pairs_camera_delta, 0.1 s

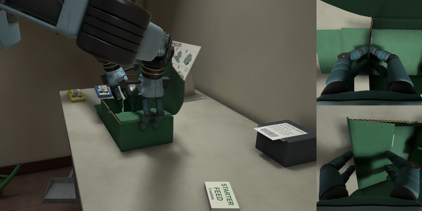R -39 31 835, -16 85 51, -37 -53 76, 69, tips 19 -43 130, 19 43 129, -19 45 129, -19 -43 129. L -121 -10 1037, 25 87 42, 39 31 -87, 0, tips 19 5 130, 19 -7 130, -19 -7 129, -19 7 129. Base. Camera 391, 1 -94 -33

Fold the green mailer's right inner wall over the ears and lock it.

R: position x=+1 y=+4 z=+2 rotation rx=-0.8 ry=+0.0 rz=-0.2 grip=-1 thumb thumb_x=+0 thumb_y=+0 thumb_z=+0 index index_x=+0 index_y=-2 index_z=-4 middle middle_x=+0 middle_y=-3 middle_z=-3 ring ring_x=+0 ring_y=+2 ring_z=-3 | L: position x=+2 y=+6 z=+4 rotation rx=-0.1 ry=-0.3 rz=+0.8 grip=+1 thumb thumb_x=+0 thumb_y=-24 thumb_z=-15 index index_x=+0 index_y=+37 index_z=-29 middle middle_x=+0 middle_y=+14 middle_z=-7 ring ring_x=+0 ring_y=-14 ring_z=-7 | base forward=+0 left=+0 turn_left=+0.0
